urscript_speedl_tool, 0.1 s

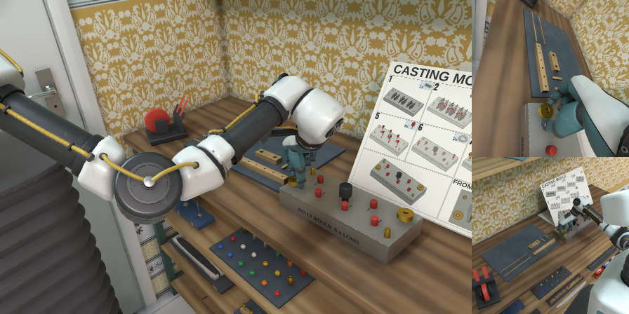R 88 460 710, 0 100 2, -16 -2 99, 13, tips 11 27 124, 16 66 125, 7 44 72, -10 41 65, -22 40 59. Base. Camera 522, -5 48 87, 99 10 0

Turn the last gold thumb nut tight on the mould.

speedl(in_tool([0.004, 0.000, -0.003, 0.00, 0.00, 0.00]), a=5)
rq_move(203)
set_thumb([0.000, 0.000, 0.000])
set_index([0.000, 0.000, 0.000])
set_middle([0.000, 0.000, 0.000])
set_ring([0.000, 0.000, 0.000])
set_little([0.000, 0.000, 0.000])
set_base([0.000, 0.000, 0.00])
